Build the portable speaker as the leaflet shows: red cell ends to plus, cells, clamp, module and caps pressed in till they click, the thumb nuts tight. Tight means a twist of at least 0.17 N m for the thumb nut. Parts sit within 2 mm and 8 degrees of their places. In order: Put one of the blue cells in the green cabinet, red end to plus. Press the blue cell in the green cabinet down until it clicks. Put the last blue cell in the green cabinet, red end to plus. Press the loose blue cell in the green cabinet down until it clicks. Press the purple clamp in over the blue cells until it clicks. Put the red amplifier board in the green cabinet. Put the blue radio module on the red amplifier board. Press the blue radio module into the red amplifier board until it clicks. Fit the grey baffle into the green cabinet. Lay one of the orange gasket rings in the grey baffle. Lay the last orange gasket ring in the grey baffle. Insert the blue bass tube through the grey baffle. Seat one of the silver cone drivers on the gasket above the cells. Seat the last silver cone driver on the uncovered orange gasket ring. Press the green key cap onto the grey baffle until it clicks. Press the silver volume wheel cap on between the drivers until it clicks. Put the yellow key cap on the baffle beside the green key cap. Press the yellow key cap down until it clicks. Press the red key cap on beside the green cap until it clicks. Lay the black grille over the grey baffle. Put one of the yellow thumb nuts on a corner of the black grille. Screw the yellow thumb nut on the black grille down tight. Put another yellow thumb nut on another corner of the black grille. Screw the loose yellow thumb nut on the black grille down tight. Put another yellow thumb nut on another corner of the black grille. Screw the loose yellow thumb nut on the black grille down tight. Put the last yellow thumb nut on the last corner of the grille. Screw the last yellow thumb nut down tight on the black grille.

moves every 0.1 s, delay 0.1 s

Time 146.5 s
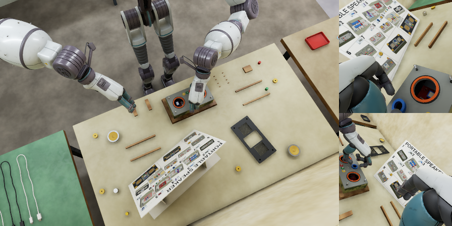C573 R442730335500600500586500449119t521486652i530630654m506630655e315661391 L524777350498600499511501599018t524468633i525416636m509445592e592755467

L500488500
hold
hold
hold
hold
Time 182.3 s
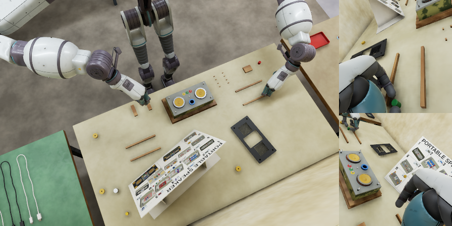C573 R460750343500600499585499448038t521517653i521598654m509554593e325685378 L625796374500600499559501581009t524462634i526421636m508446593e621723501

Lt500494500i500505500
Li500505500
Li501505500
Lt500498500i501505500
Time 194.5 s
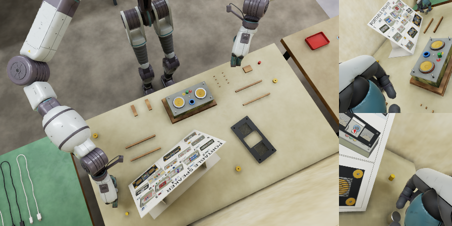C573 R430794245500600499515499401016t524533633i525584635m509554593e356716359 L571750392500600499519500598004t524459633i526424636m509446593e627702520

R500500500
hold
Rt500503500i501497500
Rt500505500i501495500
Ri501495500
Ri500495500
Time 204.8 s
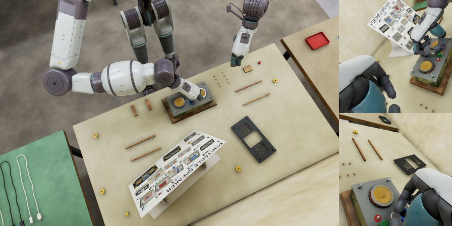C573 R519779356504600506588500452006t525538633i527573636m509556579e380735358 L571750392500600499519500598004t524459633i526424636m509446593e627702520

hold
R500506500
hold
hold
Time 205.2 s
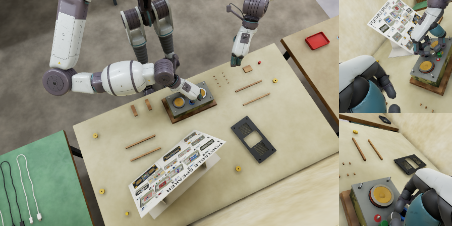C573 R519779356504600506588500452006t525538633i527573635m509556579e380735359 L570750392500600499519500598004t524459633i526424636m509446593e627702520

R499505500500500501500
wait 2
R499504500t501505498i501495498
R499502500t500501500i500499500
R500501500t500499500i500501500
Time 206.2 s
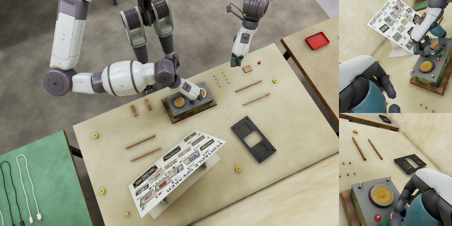C573 R519779356503600506588500452008t525537633i527574635m509556579e380735358 L571750392500600499519500598004t524459633i526424636m509446593e627702520

Rt500499500i499505500m500499508
R500499500t499501500m500498509
R499494500t500502500m500500508
R498487498m500500506
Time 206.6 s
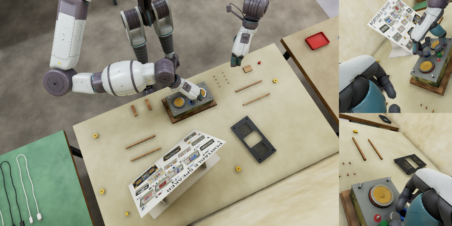C573 R519779356503600506588500452011t524535633i526580635m509554586e380735358 L571750392500600499519501598004t524459633i526424636m509446593e627702520

R492482489t500501500
R484482479500501500500
R475486468500503500500
R470490461500504500500e472476499
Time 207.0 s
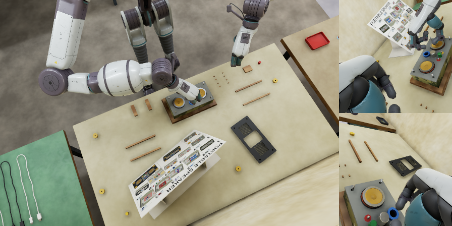C573 R515771350503600506587500451010t524537633i526580636m509554592e374728356 L571750392500600499519501598004t524459633i526424636m509446593e627702520

R467494458500505500500e471476501
R468494457500506500500e473478503
R468495457500507500500
R468494457500507501500
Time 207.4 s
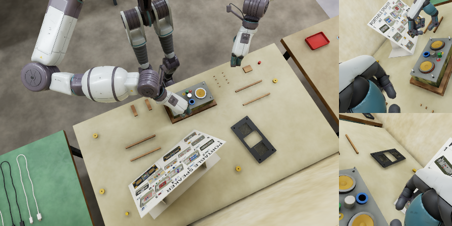C573 R503768333504600505584500445010t524537633i526580636m509554592e365721357 L570750392500600499519501598004t524459633i526424636m509446593e627702520

R468495458500507501500
R468494458499507500500
R467494457499507500500
R467495458499508501500
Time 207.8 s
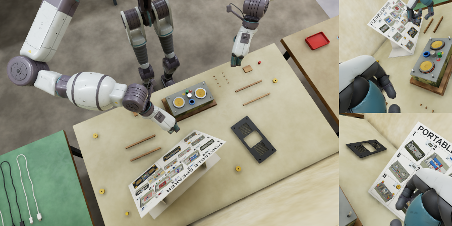C573 R489765314504600505577500437010t524537633i526580636m509554592e356713358 L571750392500600499519501598004t524459633i526424636m509446593e627702521

R468494457499508501500e488485502
R469494458499508501500e490486501
R469494458499508500500e491488501
R468495458499508500500
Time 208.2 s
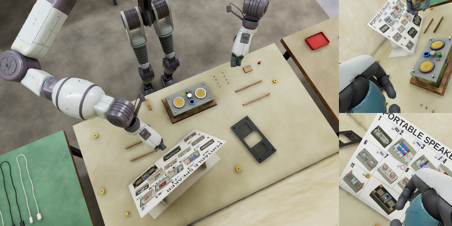C573 R474762293503600503569500427010t524537633i526580636m509554592e350706359 L571750392500600499519501598004t524459633i526424636m509446593e627702520

R467494457499508501500
R468493457499508501500
R468494457499508501500
R468494457499509501500
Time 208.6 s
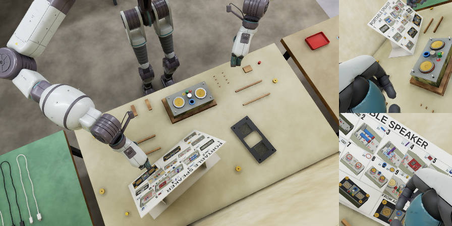C573 R460760274503600502559500420010t524537633i526580636m509554592e349703359 L571750392500600499519501598004t524459633i526424636m509446593e627702520

R468494457499509501500
R468494458499508501500
R468495458499508501500e505494494
R469494457499508501500
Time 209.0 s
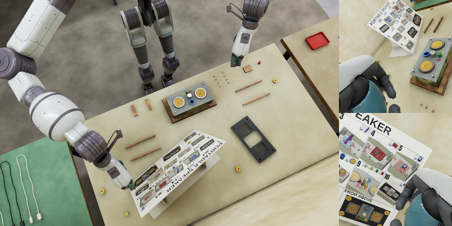C573 R446757256503600502549500413010t524537633i526580636m509554592e350701357 L571750392500600499519500598004t524459633i526424636m509446593e627702520

R469493457498508501500
R469495458499508501500
R468494457499508501500
R469493457498508501500
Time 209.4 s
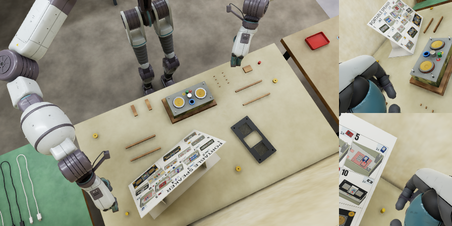C573 R434755239502600501539500408010t524537633i526580636m509554592e354701354 L571750392500600500519500598004t524459633i526424636m509446593e627702520

R469497457498508501500
R471502457499507501500
R479516459499507502500e530501481
R489529463499507502500e535505482
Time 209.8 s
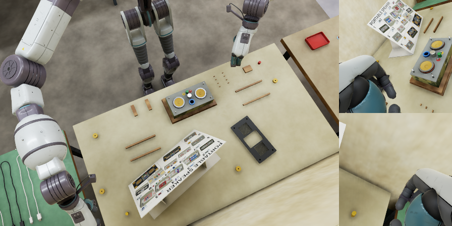C573 R420754218502600501528500404010t524537633i526580636m509554592e367700345 L570750392500600499519500598004t524459633i526424636m509446593e627702520

R500542472498507502500e536512485
R509546480498506502500e535515489
R517549489498505502500e534517493
R524548496498505501500e529519496
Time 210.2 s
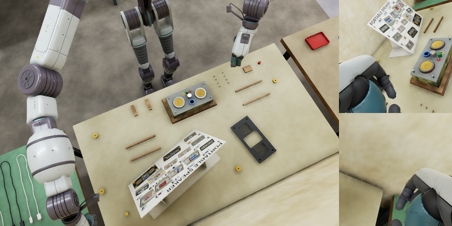C573 R420769208501600501519501402010t524537633i526580636m509554592e379704341 L571750392500600500519500598004t524459633i526424636m509446593e627702520

R533535509
R539524521499501501500
R537511526
R532504526
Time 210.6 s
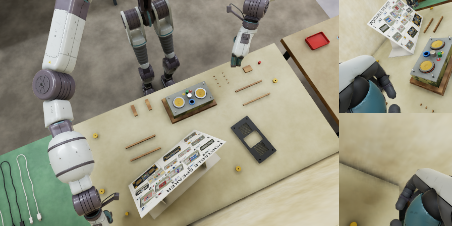C573 R435785212500600499515499401010t524537633i526580636m509554592e385713343 L571750392500600500519500598004t524459633i526424636m509446593e627702520

R524502521
R517502514
R509501506
R503501502
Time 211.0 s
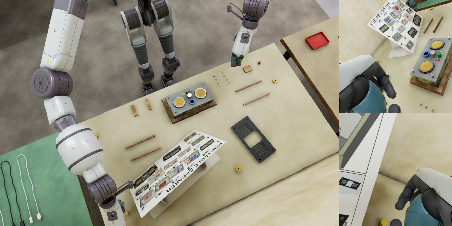C573 R443786220500600499515499401010t524537633i526580636m509554592e382715345 L571750392500600499519501598004t524459633i526424636m509446593e627702520

hold
hold
R500507501
R501515501
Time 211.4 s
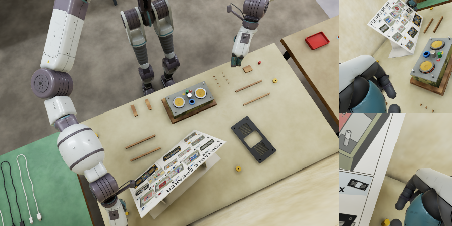C573 R444786220500600499515499401010t524537633i526580636m509554592e382715345 L571750392500600499519500598004t524459633i526424636m509446593e627702520

R501521500
R501520499e507504499
R501514500
R500507500
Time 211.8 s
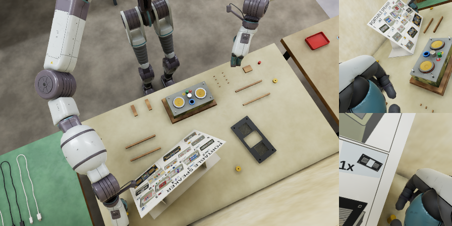C573 R444795221500600500515500401010t524537633i526580636m509554592e385717345 L571750392500600500519500598004t524459633i526424636m509446593e627702520

hold
hold
hold
hold
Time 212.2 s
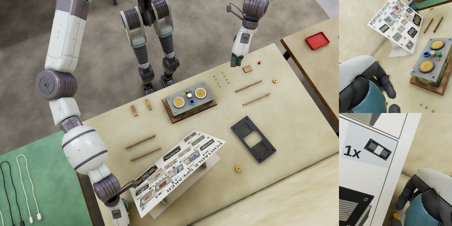C573 R444796221500600499515499401010t524537633i526580636m509554592e385718345 L571750392500600499519500598004t524459633i526424636m509446593e627702520

Ri500498500
Rt500504500i501495500
Ri501495500
Ri501495500
Rt500502500i500495500
Rt500502500i500495500
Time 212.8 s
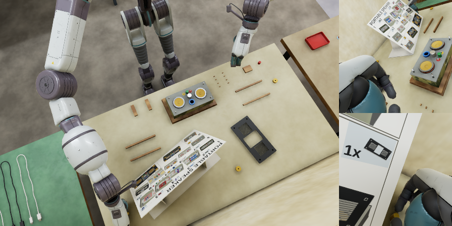C573 R444796221500600499515499401004t524540633i527575636m509554592e385718345 L571750392500600499519500598004t524459633i526424636m509446593e627702520

Rt500503500i501495500
Rt500504500i501495500
Rt500500499i500499500
Rt500503498i500497497m500500499
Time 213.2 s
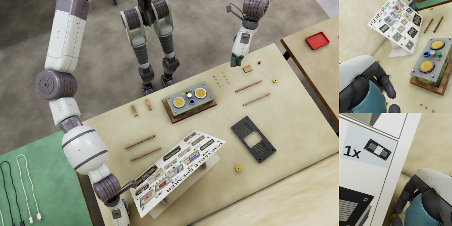C573 R444795221500600499515499401000t524542634i527570637m509554592e385717345 L571750392500600499519501598004t524459633i526424636m509446593e627702520

Rt501506497i501494496m500500496
Rt501509496i501493495
Ri501493496m500500496
Ri501492496m500500496
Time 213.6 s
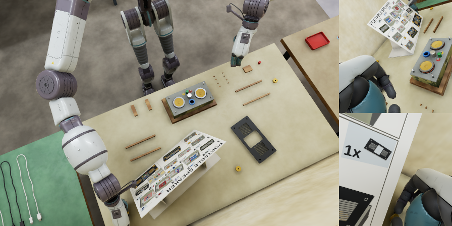C573 R444796221500600499515499401000t524542633i527569635m509554589e385718345 L571750392500600499519500598004t524459633i526424636m509446593e627702520

Rm500500496
Rm500500496
hold
R499499500m500500496
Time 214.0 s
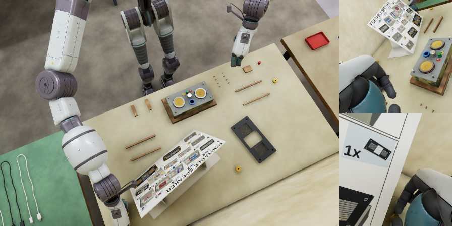C573 R444796221500600499515499401000t524542633i527569635m509554584e385718345 L571750392500600499519500598004t524459633i526424636m509446593e627702520

R498494499
R496487497
R491479492m500501498
R485475488
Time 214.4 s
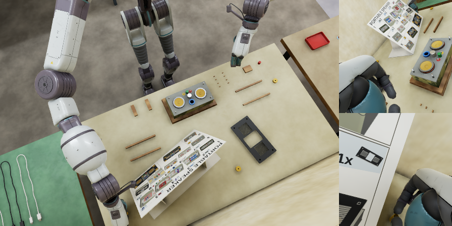C573 R443793220500600499515499401000t524542633i527569635m509554580e384716345 L571750392500600499519500598004t524459633i526424636m509446593e627702520

R482473486
R482473485
R481474484
R481474484
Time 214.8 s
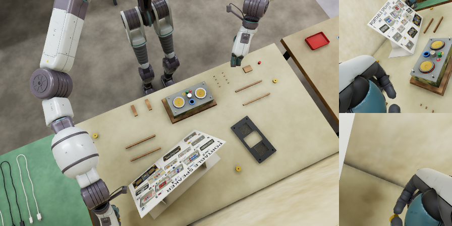C573 R436782214500600499515499401000t524542633i527569635m509555579e383711343 L571750392500600499519501598004t524459633i526424636m509446593e627702520

R481473487
R484472493
R493476507500501500500e482489503
R504482520
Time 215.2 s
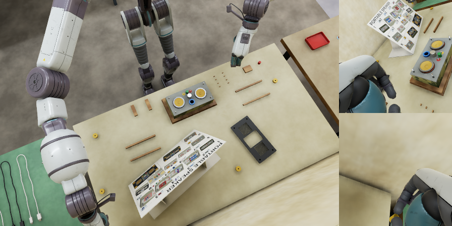C573 R429770209500600499515499401000t524542633i527569635m509555579e382706341 L571750392500600499519500598004t524459633i526424636m509446593e627702520

R512490528
R516498531
R519502532501501500500
R519502531
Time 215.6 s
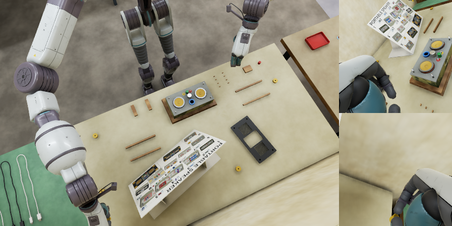C573 R432765219500600499514499401000t524542633i527569635m509555579e371705345 L570750392500600499519501598004t524459633i526424636m509446593e627702521

R519502531
R518502532
R518501532501501500500
R518501531e490500506
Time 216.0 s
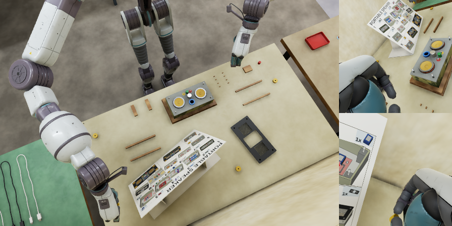C573 R440765233500600499513499401000t524542633i527569635m509555579e365707349 L571750392500600499519500598004t524459633i526424636m509446593e627702520

R519501531e491499505
R519502531
R518502531501501500500t502510496m500501500
R518501531
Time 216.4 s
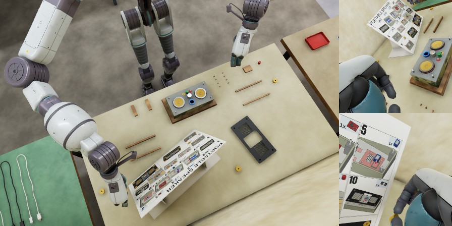C573 R448766247500600499512499401000t524542633i527569635m509555579e360707352 L571750392500600499519500598004t524459633i526424636m509446593e627702520

R518500531
R518501531501501500500
R519502531
R518501528
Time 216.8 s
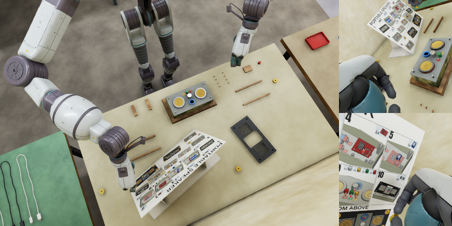C573 R455766260500600499511499401000t525542634i527570636m509556579e358709354 L571750392500600499519500598004t524459633i526424636m509446593e627702520

R510501517
R503500506
hold
R500500499
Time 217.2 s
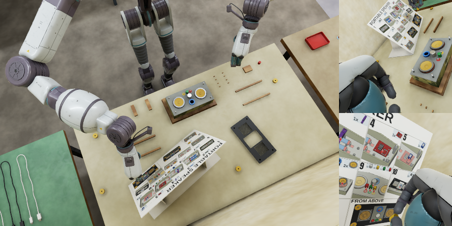C573 R460766268500600499510499401000t525542634i527570636m509556579e358711355 L571750392500600499519501598004t524459633i526424636m509446593e627702520

hold
hold
R508500513500501500500e500499500
R515501526
